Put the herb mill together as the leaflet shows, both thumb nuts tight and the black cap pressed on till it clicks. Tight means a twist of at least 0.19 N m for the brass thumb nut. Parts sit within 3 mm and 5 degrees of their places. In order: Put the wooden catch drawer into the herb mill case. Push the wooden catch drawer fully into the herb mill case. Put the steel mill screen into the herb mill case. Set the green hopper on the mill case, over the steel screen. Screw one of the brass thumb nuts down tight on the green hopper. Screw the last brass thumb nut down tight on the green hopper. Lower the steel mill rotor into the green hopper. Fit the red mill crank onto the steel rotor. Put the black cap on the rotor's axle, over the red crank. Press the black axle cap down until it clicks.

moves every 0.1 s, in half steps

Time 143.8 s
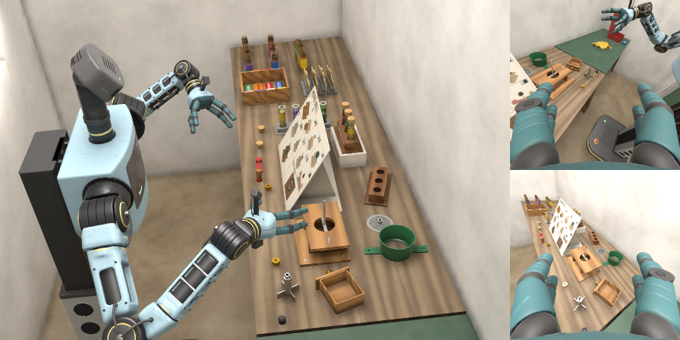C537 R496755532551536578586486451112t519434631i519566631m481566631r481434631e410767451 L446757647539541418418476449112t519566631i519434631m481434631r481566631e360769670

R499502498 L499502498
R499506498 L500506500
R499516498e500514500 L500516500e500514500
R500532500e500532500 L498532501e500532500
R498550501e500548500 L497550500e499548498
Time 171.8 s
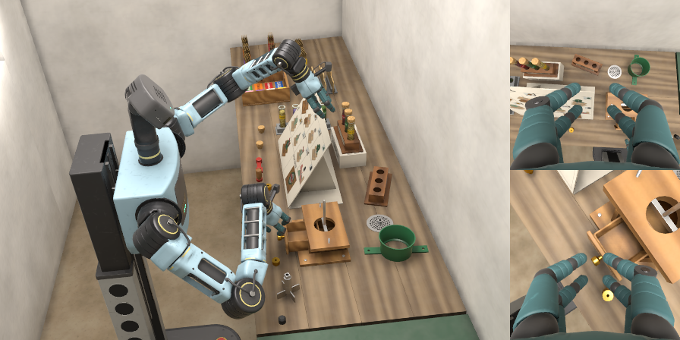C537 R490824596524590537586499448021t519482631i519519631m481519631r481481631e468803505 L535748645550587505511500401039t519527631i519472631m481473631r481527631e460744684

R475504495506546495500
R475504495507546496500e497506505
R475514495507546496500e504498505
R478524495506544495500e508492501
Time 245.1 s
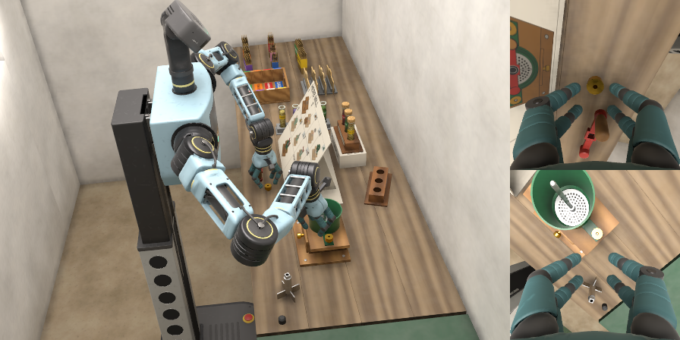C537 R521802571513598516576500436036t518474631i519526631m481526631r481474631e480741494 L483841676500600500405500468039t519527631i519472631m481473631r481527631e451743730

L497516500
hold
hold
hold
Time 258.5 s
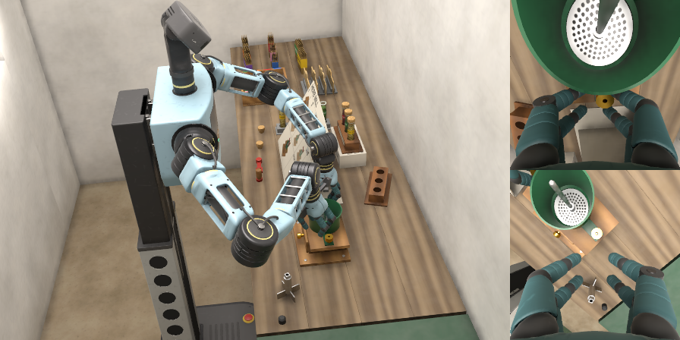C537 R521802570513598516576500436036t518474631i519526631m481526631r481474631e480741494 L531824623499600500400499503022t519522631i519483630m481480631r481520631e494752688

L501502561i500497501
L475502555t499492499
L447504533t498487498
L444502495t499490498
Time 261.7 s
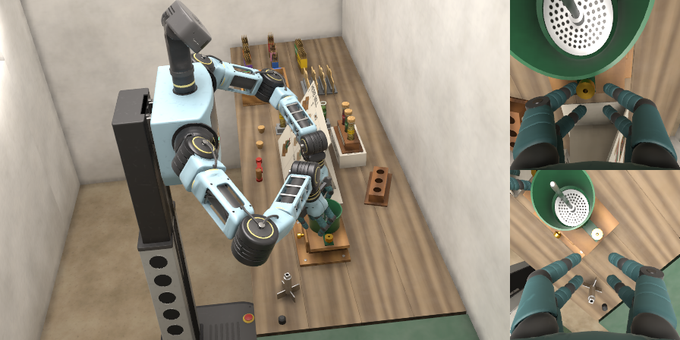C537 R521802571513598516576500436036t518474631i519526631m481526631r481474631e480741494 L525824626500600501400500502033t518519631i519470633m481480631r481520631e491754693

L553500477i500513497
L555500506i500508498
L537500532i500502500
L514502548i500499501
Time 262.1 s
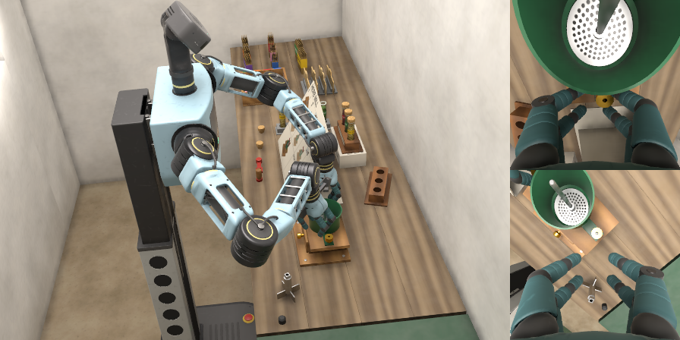C537 R521802570513598516576500436036t518474631i519526631m481526631r481474631e480741494 L532823624500600500400500503025t519523632i519482630m481480631r481520631e494753688

L501502561i500498501
L472504554t498492498
L446504535t498487497
L445504496t499489497
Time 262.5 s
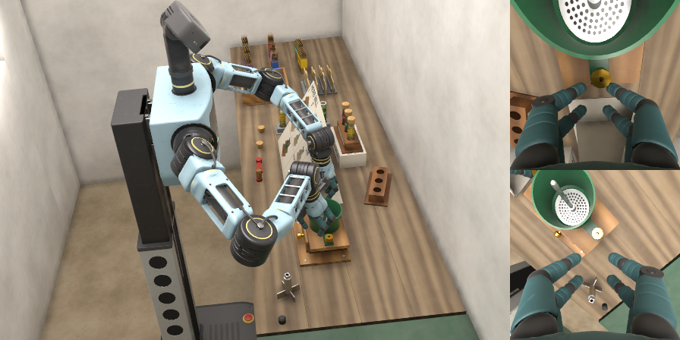C537 R521802571513598516577500436036t518474631i519526631m481526631r481474631e480741494 L529823632500600500400500503025t518521631i519480631m481480631r481520631e491752696

L459502466t500498500
L479500450t500502501
L487502443
L490502456i500511498
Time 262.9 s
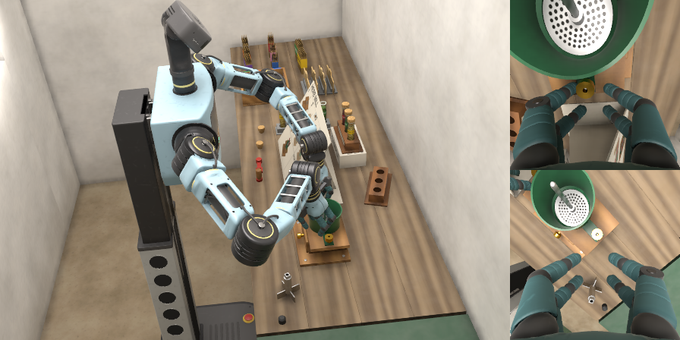C537 R521802571513598516576500436036t518474631i519526631m481526631r481474631e480741494 L525823626501600501400501502034t518519631i519469633m481480631r481520631e491754693

Li500514497
Li500513497
Li500508498
hold
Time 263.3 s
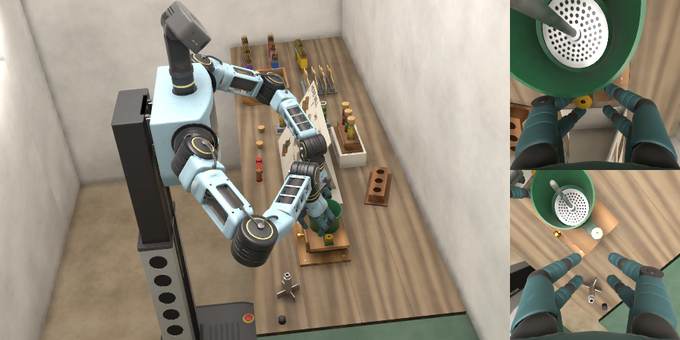C537 R521802570513598516576500436036t518474631i519526631m481526631r481474631e480741494 L524823623500600501400500503024t518520631i519480631m481479631r481520631e492754691

hold
Lm500501501
L516502500
L548502499i500503499
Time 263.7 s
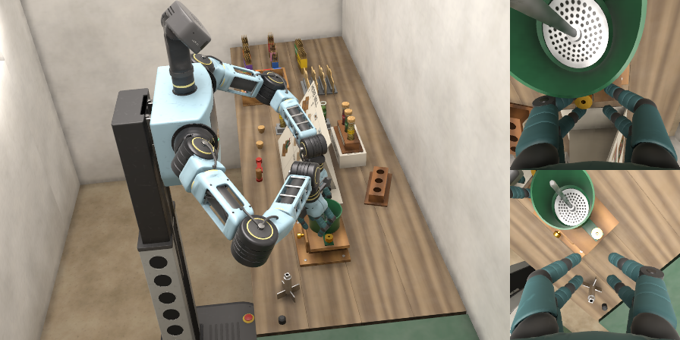C537 R521802571513598516576500436036t518474631i519526631m481526631r481474631e480741494 L524824623500600501400500503021t518520631i519483630m481480631r481520631e492754690

L562500509
L549500524i500498501
L523500541i500496501
L509500555i500496501
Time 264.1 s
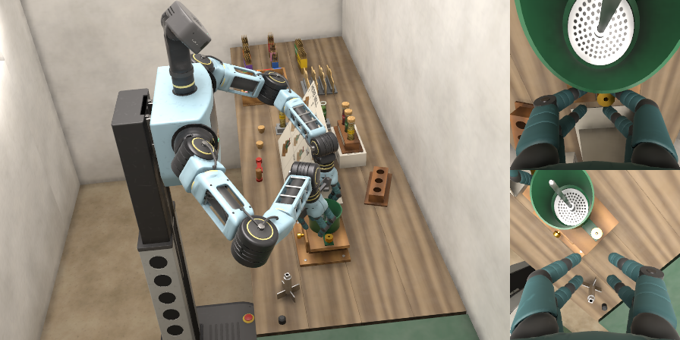C537 R521802570513598516576500436036t518474631i519526631m481526631r481474631e480741494 L532823624500600500400500503026t520525632i519483630m481480632r481520631e494753689

L487502560t499494499
L457504549t498489498
L443504516t499487497i500499500
L451504478t500494498
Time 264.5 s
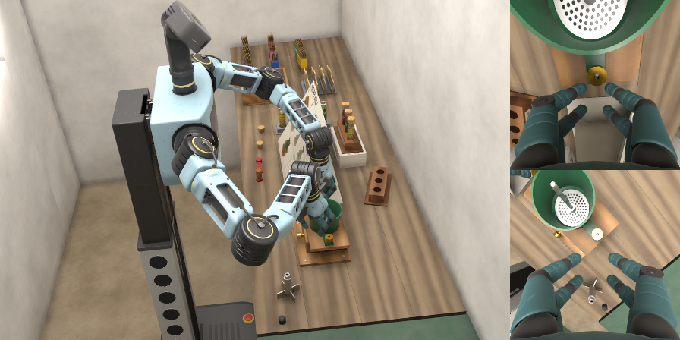C537 R521802571513598516577500436036t518474631i519526631m481526631r481474631e480741494 L527824632500600500400500503023t518519631i519481631m481480632r481520631e490752697

L470500455t501500500
L485500445t500503501
L506502448i500508499
L542502466i500513498
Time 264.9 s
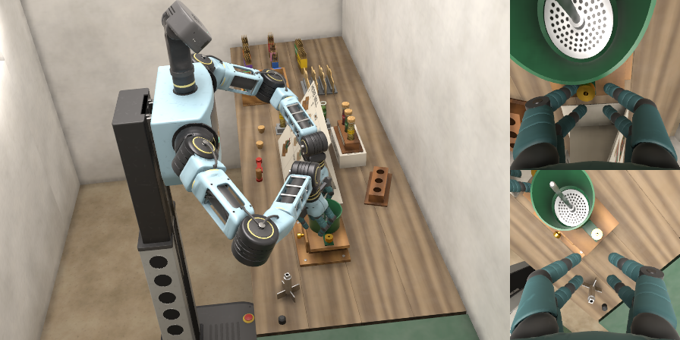C537 R521802571513598516576500436036t518474631i519526631m481526631r481474631e480741494 L525823626501600501400501502034t519519631i519470632m481480632r481520631e492753692

L556500492i500512498
L546500521i500503499
L525502542i500499500
L510502556
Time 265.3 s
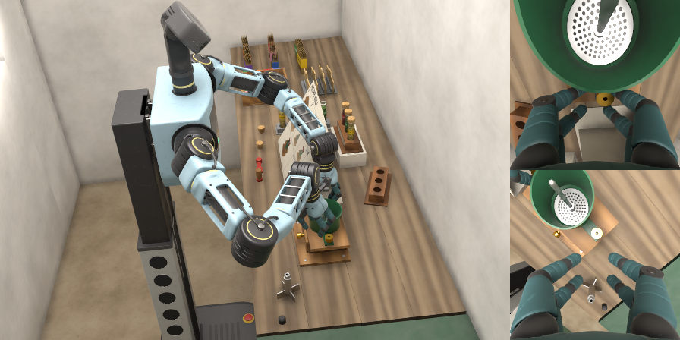C537 R521802570513598516576500436036t518474631i519526631m481526631r481474631e480741494 L532823624500600500400500503028t520525632i519481631m481480632r481520631e494752689

L489502559t499494499e477500548
L457504549t498489498
L444504518t498486497
L451504481t499494498
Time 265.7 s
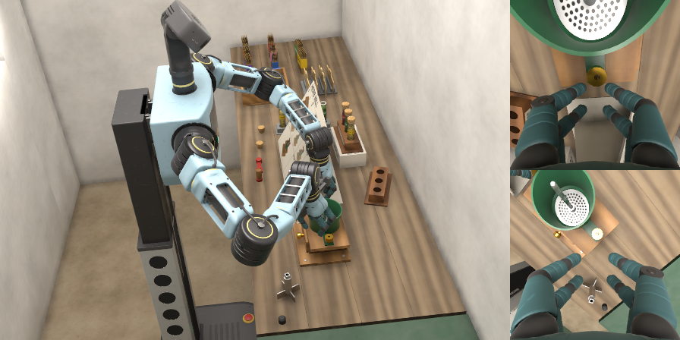C537 R521802571513598516577500436036t518474631i519526631m481526631r481474631e480741494 L529824632500600500400500502025t519521631i519480631m481480632r481520631e490753696

L471500456t500501500
L485500445
L508500441
L540500451i500510498
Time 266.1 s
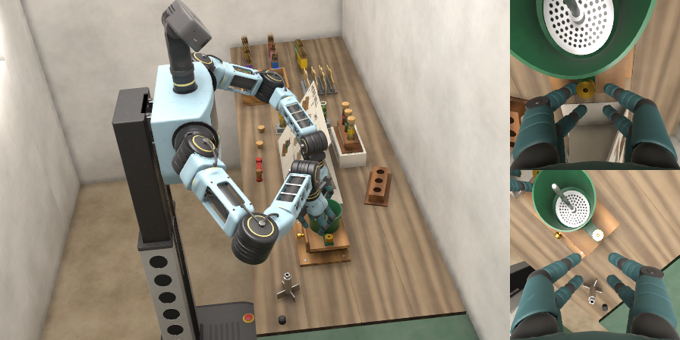C537 R521802572513598516577500436036t518474631i519526631m481526631r481474631e480741494 L525824627501600500400501501034t518520631i519470633m481480632r481520631e491754692

L555500485i500513498
L546500521i500504499
L524502545
L509502558i500499500
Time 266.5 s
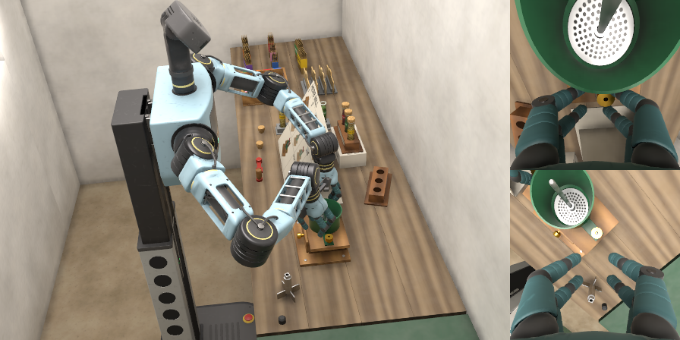C537 R521802570513598516576500435036t518474631i519526631m481526631r481474631e480741494 L532823624500600500400500503028t520524632i519481631m481480632r481520631e493753689

L487502560
L457504551t497491498
L444504523t498487498
L452504483t499493499
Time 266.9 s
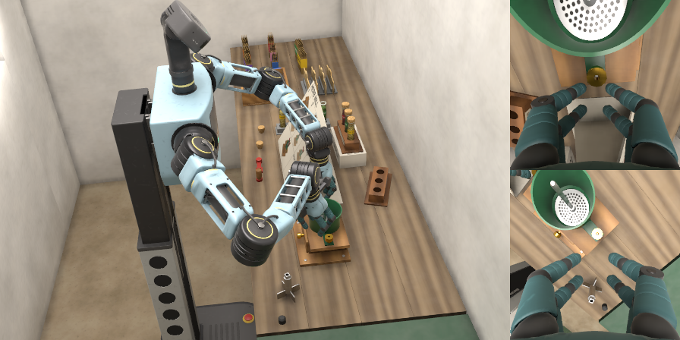C537 R521802571513598516577500436036t518474631i519526631m481526631r481474631e480741494 L529823632500600500400500502025t518522631i519480631m481480632r481520631e490752696

L471500456t500499500
L487500443t500502500
L508500444
L541500461i500512498
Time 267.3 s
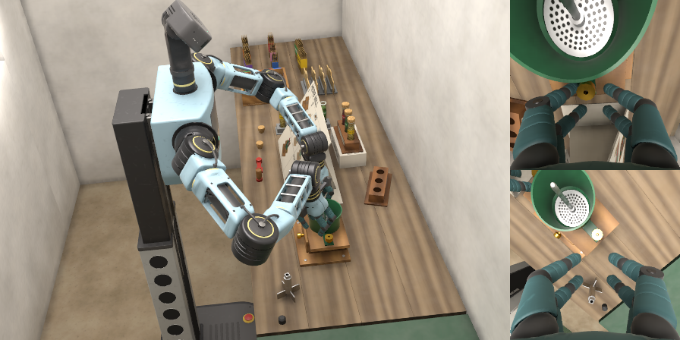C537 R521802571513598516576500436036t518474631i519526631m481526631r481474631e480741494 L525824625500600501400500502032t518520631i519472632m481480632r481520631e492754692

L556500490i500512498
L546500521i500504499
L512502534499494498500i500499500
L480502529499482498500
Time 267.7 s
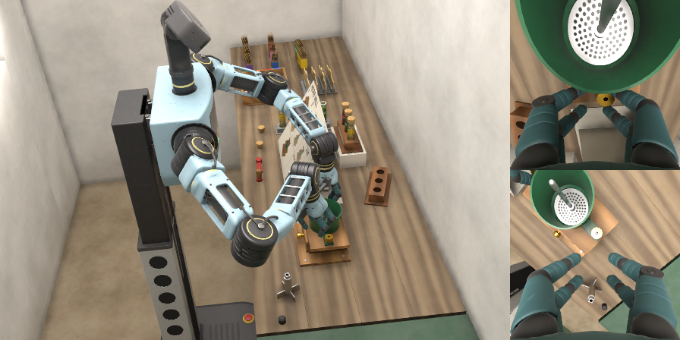C537 R521802570513598516576500436036t518474631i519526631m481526631r481474631e480741494 L532823624500600500400500502027t520524631i519481631m481480632r481520631e493753689

L468506524502470499500
L470506517500460500500t499495499
L479504509500454500500t499495499e488516510
L486502502500452500500t499496500e488516505
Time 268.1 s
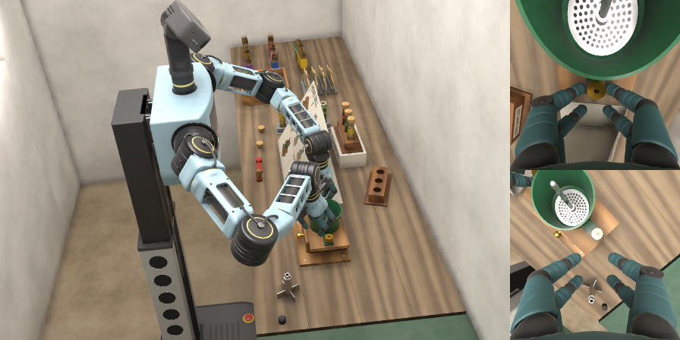C537 R521802571513598516577500436036t518474631i519526631m481526631r481474631e480741494 L527824627500600500402500482025t519521631i519480631m481480632r481520631e491754693

L489502496500452500500
L491500495500452500500
L493502498500460500500
L494502499
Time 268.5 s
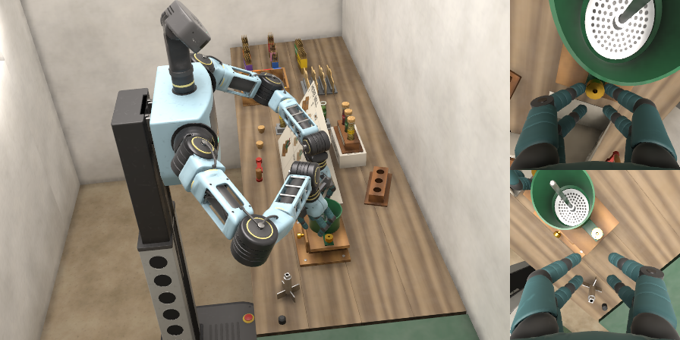C537 R521802571513598516576500436036t518474631i519526631m481526631r481474631e480741494 L526824627500600500409500460024t518520631i519480631m481480632r481520631e490756693

Lt501499499
hold
hold
hold
Li500504500m500506499r500495500
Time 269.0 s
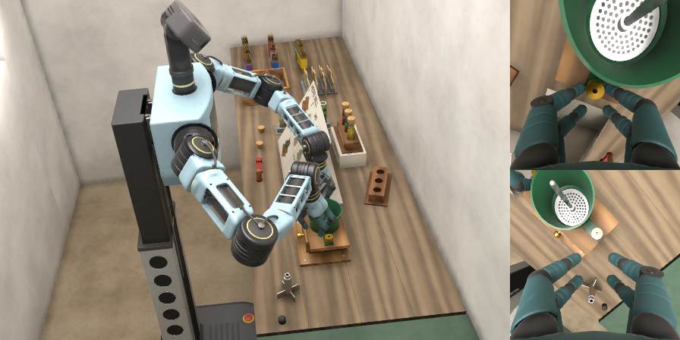C537 R521802571513598516576500436036t518474631i519526631m481526631r481474631e480741494 L526824627500600500412500453024t519520631i519479631m481480632r481520631e489756693

Lt500501500
L498500501500502500500i500501500m500506499r500495500
Lm500502500
L498500501500504500500t500491497i500514495m500512495r500488495
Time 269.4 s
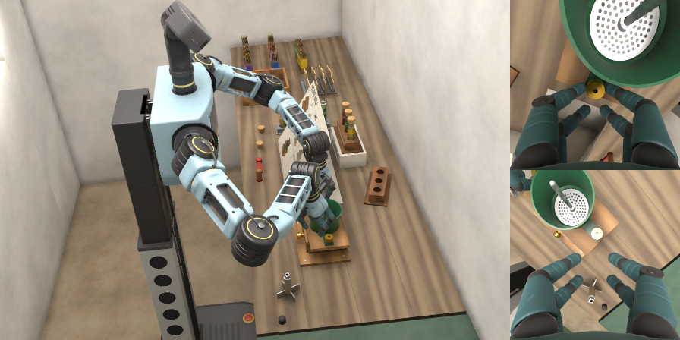C537 R521802571513598516576500436036t518474631i519526631m481526631r481474631e480741494 L526824627500600500411500454024t519520631i519480631m481486631r481514631e490756693

L500502500500508500500t500485495i500523491m500520491r500480491
L501502502500518500500t500489496i500518493m500514493r500486493
L501500502500528500500t500488497i500518493m500509496r500491496
L503500503499538498500t500489496m500508496r500493496
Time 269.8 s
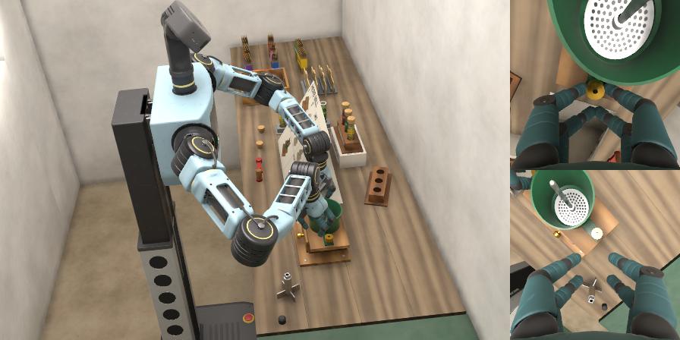C537 R521802571513598516576500436036t518474631i519526631m481526631r481474631e480741494 L526824627500600500407500463019t519518630i519483631m481494627r481506628e490756692

L505500503500542500500
L505500503500542500500t500489496
L505500503502542499500
L505500503500542500500t499487495i500521491m500511494r500489494
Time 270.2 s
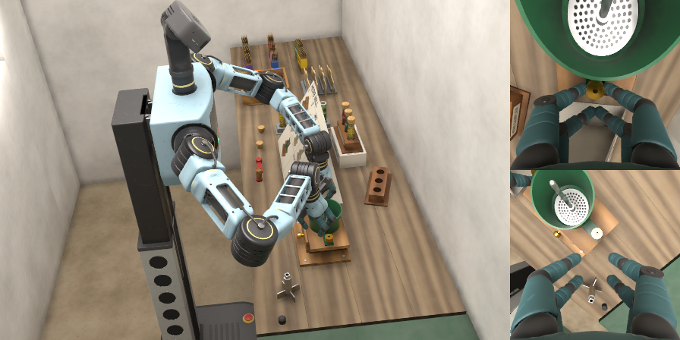C537 R521802570513598516576500436036t518474631i519526631m481526631r481474631e480741494 L527824627500600500401500483019t519518630i519483631m481494627r481506627e491754692

L506502501500544500500t499489497i500517494m500508497r500492497
L506502501500544500500
L506500501500544500500t499487495i500520491m500511494r500489494
L506500501500544500500t499484494i500524489m500514492r500485492
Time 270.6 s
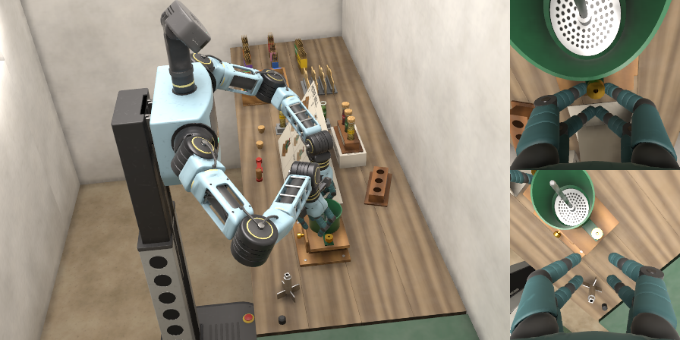C537 R521802571513598516576500436036t518474631i519526631m481526631r481474631e480741494 L528824627500600500400500508018t519518630i519483631m481495628r481506628e492753692

L506502501500542500500t499482492i500527486m500518489r500482489
L504502499500534500500t499480491i500530483m500520487r500479487
L503502500500526500500t499478489i500533480m500523484r500477484
L502500499500520500500t499477488i500534479m500524483r500476483
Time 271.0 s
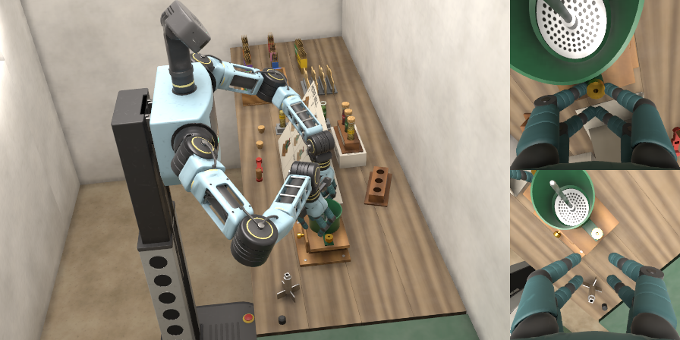C537 R521802571513598516576500436036t518474631i519526631m481526631r481474631e480741494 L529824627500600500404500529018t519518630i519484630m481495627r481505627e493752692

L498502501500498500500
Lt499477489r500476484
hold
hold
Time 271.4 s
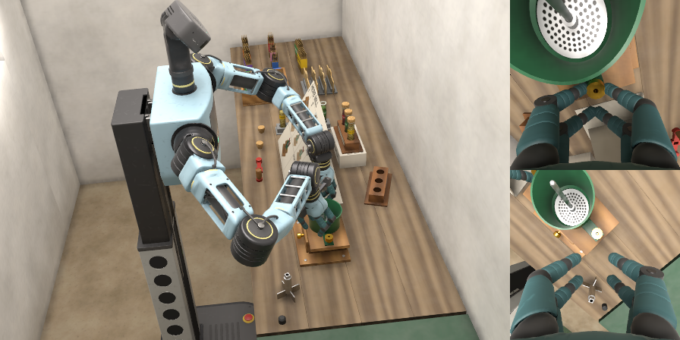C537 R521802571513598516576500436036t518474631i519526631m481526631r481474631e480741494 L529824627500600500404500526017t519517630i519484630m481495627r481505627e493752692

hold
Lt499480492i501530484m500521487r500479487
L498498501t500491497i500513495m500509495r500491495
L498478501t500501500i500499500m500499500r500501500
L497454500t500503500i500497500m500497500r500503500
L490428503496502501500t500504500i500496500m500496500r500504500
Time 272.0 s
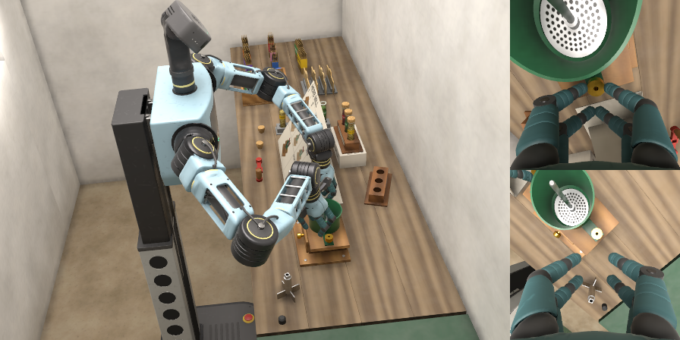C537 R521802571513598516576500436036t518474631i519526631m481526631r481474631e480741494 L530821627500600500404500526021t519520630i519482631m481493628r481508628e493750692

L474416506490502503500t500511500i500489500m500483502r500516502
L449418514477500506500t499508501m500481503r500518503
L423428523465500511500m500484502r500516502
L402440529456500513500m500490501r500510501
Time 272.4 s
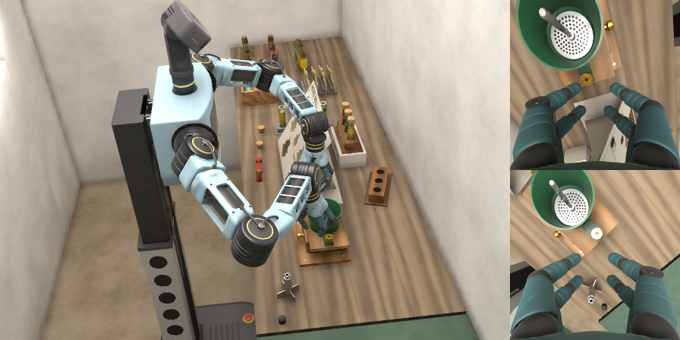C537 R521802570513598516576500436036t518474631i519526631m481526631r481474631e480741494 L525809628498600493404500527039t519528631i519473631m481479630r481521630e490746702

L395446533453502516500m500495501r500505501
L398452530455502514500m500497501r500503501
L407458525457502515500
L423468520466500512500
